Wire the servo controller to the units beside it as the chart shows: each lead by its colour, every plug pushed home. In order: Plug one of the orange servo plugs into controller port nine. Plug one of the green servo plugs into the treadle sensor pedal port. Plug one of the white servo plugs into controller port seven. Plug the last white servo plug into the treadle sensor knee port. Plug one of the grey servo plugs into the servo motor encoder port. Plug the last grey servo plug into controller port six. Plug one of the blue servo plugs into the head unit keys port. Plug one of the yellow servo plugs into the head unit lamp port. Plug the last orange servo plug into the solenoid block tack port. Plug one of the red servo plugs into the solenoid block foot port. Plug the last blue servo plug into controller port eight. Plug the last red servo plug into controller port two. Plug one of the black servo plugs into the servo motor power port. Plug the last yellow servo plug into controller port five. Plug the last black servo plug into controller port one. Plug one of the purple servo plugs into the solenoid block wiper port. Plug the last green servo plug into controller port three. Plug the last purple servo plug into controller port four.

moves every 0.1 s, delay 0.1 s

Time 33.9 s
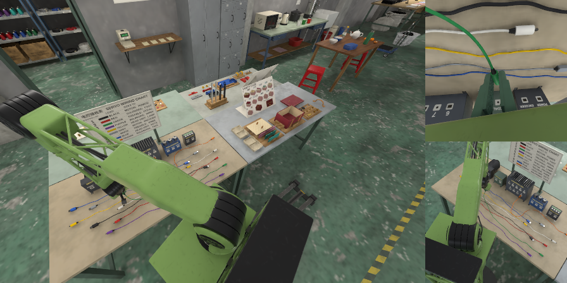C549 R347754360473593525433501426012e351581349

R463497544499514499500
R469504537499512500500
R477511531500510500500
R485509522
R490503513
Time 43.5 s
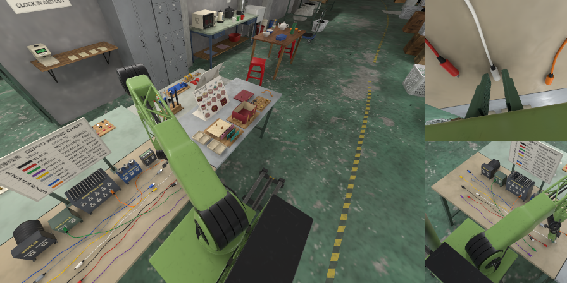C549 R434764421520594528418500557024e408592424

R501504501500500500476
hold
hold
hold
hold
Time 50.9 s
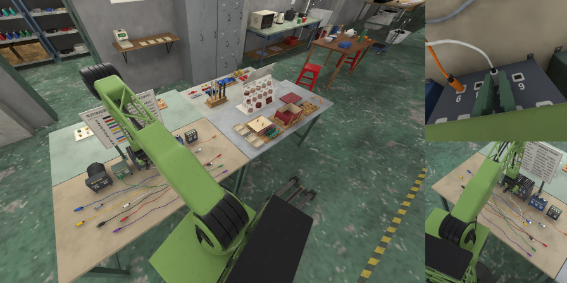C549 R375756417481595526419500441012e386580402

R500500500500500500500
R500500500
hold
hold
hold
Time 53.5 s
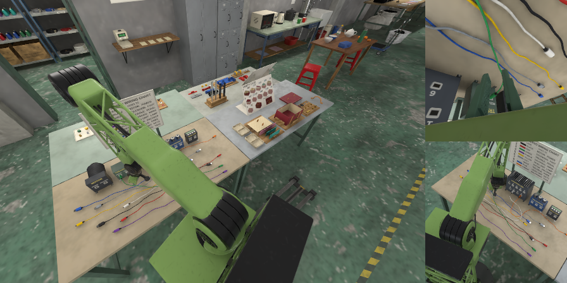C549 R365749369465594498504500400024e370576380

R489503457499473500500
R490503458499473500500
R490503459500474500500
R491506463500478500500
R493510470499482500500
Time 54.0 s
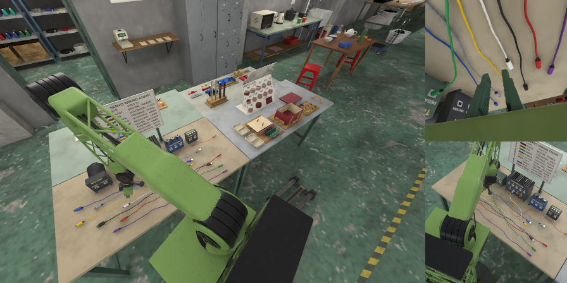C549 R360750348470594484548500412024e362577368

R496513482499488500500
R498513492
R500508498500499500500
R500503499
hold
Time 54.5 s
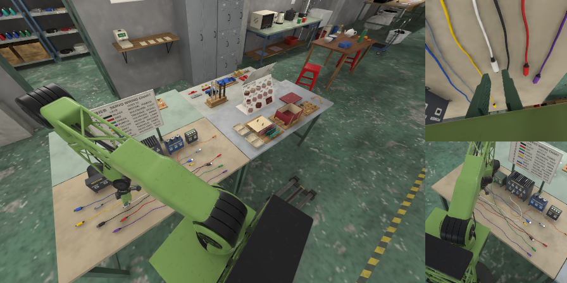C549 R358756339473594478563500422024e357583362

hold
hold
R500504500
R499508500
R498515500
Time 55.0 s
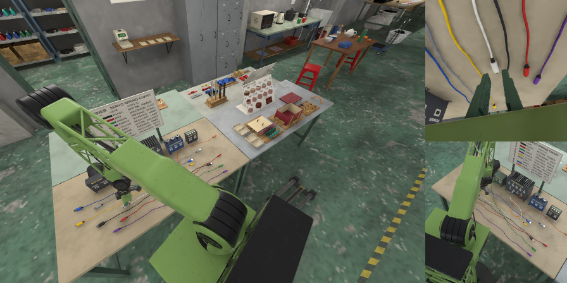C549 R358757339473594478563500422024e357584362

R497519499
R497517499
R498511499
R499505499
R499503499500500500476
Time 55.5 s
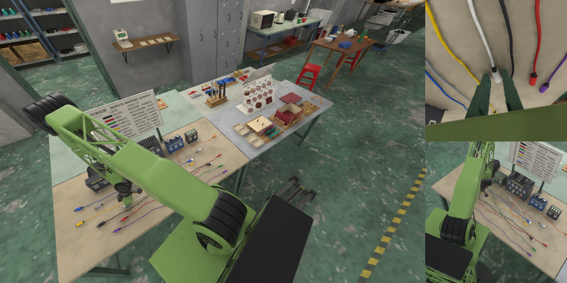C549 R356765339473594478563500422024e354592362

hold
hold
hold
hold
hold
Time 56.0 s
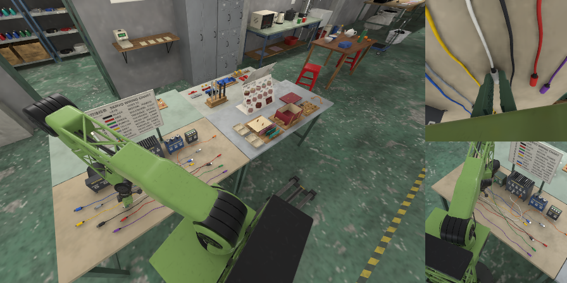C549 R356765338473594478563500422012e354592362

R500499500
R501494500500502500500
R501488501500504500500
R501479505500508500500
R501474510500513500500
R499480517500519500500
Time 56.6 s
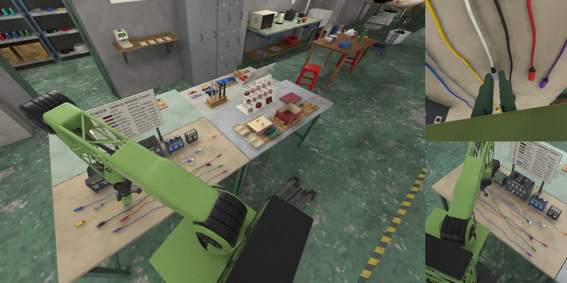C549 R357759340471594481556500417012e357584362

R497490523500524500500
R496497527500526500500
R496498528501526500500
R496498528501526500500
R496497527500526500500
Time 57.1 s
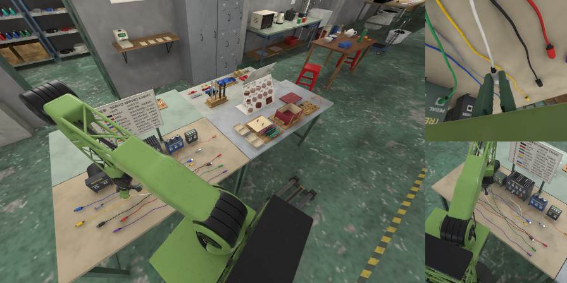C549 R355754353466594495513500401012e360581366

R497497527500526500500
R497497527501526500500
R496498528501526499500
R496498528500526499500
R497497528500526500500
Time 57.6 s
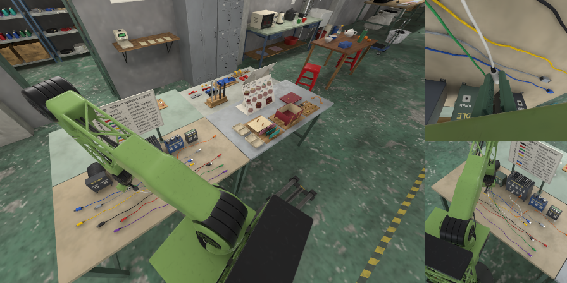C549 R353753366467594510469500405012e361579368

R498497527501527500500
R497499527501526500500
R495501527500524500500
R490507529500520500500
R486512527501514500500
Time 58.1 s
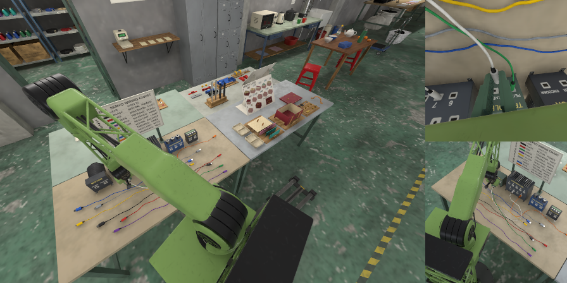C549 R351753383477594525426499433012e363578370

R487510520501507500500
R491504513500503500500
R495500507
hold
hold
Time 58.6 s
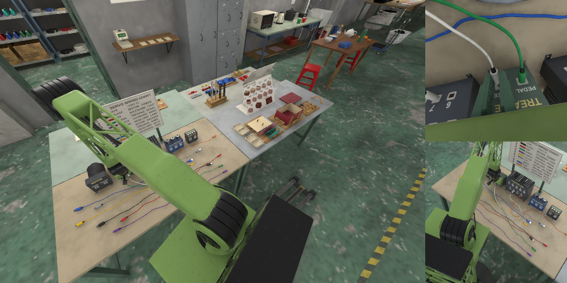C549 R346756391480594527419499441012e363581372

hold
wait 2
R500500501
R499500502
R498500503500500499500
R497499503
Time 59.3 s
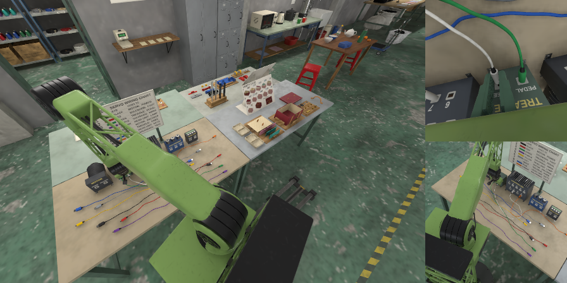C549 R345756392480594527419500441012e363581372

R497499504
R498500504
R497500504
R496500505
R496500506501500501500
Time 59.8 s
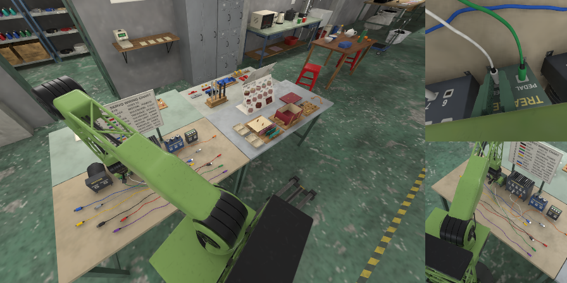C549 R344756393481594527419500441012e363581372

R495500506
R494500507
R494500508
R495500506
hold
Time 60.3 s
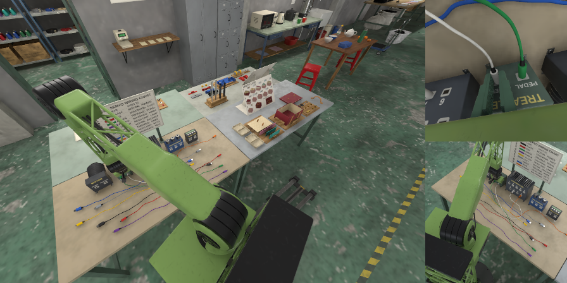C549 R343756395481594527419500441012e363581373

R500501500500500500500
R499500501501500501500
hold
R500500501
R500500501500500500500
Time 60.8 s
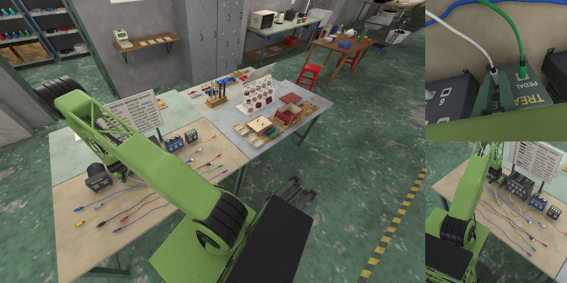C549 R343756395480594527419500441012e363581373

hold
R500500501500500500511
R499500501501500500500
hold
R500500500
hold
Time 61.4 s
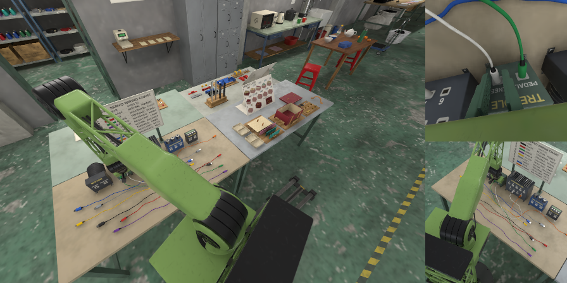C549 R343756395480594528420501441024e363581373

R501496499
R502490496
R502482491500497501500
R501476485500493501500
R494483478500486500500
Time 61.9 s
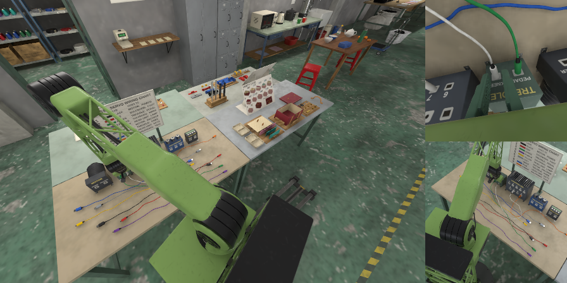C549 R344749391478594527423500437024e365574370

R486494472500479500500
R482502470500476500500
R481503470500474500500
R481502469500474500500
R481502469500474500500
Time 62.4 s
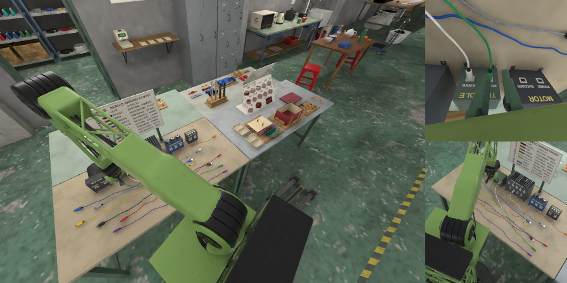C549 R336748377470594517453501412024e361573364

R481502469499474500500
R482502469499474500500
R482502469500474500500
R482502469500474500500
R482502469499474501500
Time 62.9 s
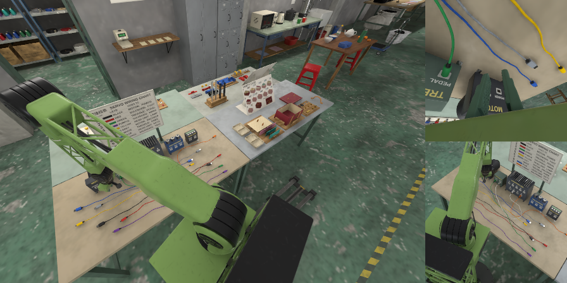C549 R326749360466594501500501400024e357574356

R482502470499474500500
R483502470499474500500
R483502470500475500500
R485506474500478500500
R488511479499482500500
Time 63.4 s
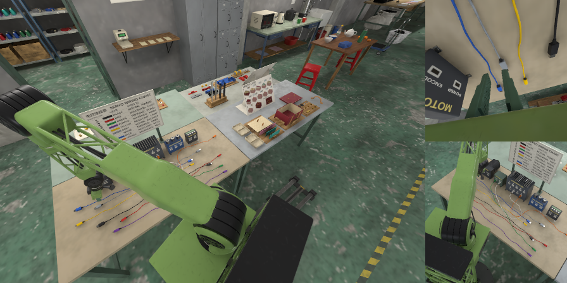C549 R316750343469594485546501411024e353576348

R493514486499488500500
R497513493
R499508498500499501500
hold
R500500500500500500500
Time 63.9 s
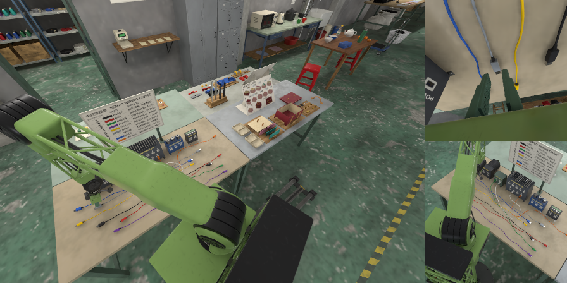C549 R314756338472594480559500419024e349583345

hold
hold
hold
R500504500500499500500
R499509500
R498516499500499499500
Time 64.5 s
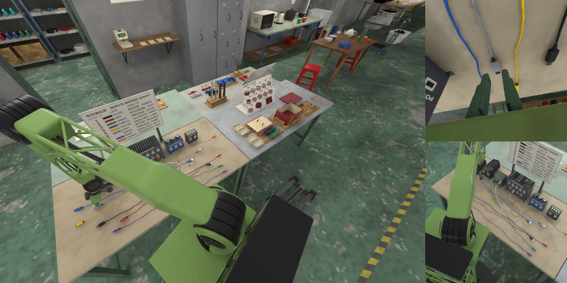C549 R314757338472594480560500420024e349584345

R498520498500499499500
R498517498500499500500
R498511498
R498505499
R499503499500500500476
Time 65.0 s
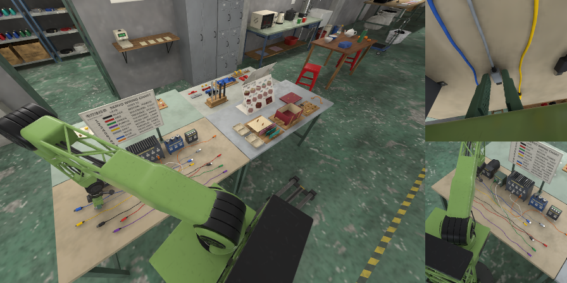C549 R313765337473594479561500420024e346591344

hold
hold
hold
hold
hold
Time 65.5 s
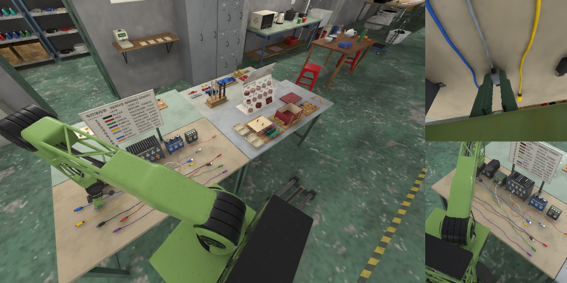C549 R312766337473594479561500420015e346592344

R500499500
R500494501500501500500
R501488501500503500500
R502479503500508500500
R503474506500513500500
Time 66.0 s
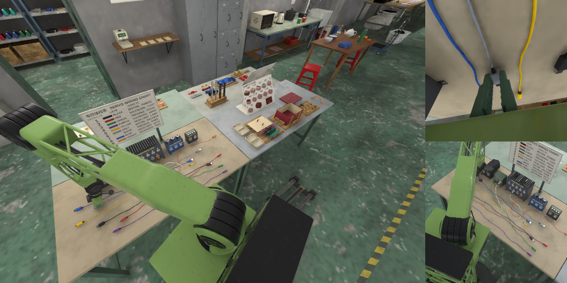C549 R313763337472594480559500419015e347589344

R505480509500519500500
R505491512500523500500
R505497514500525500500
R505497515500526500500
R506497515501526500500
